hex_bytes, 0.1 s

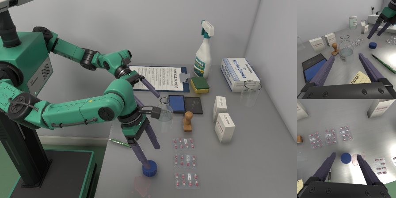R 12 592 464, 39 90 -16, -38 0 -92, 70. L 5 578 718, 67 34 -66, -70 0 -72, 80. Camera 676, 0 62 78, 100 0 0

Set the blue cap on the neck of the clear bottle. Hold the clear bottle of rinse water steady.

7AD8048518008008002007FF7F38A5800800800000
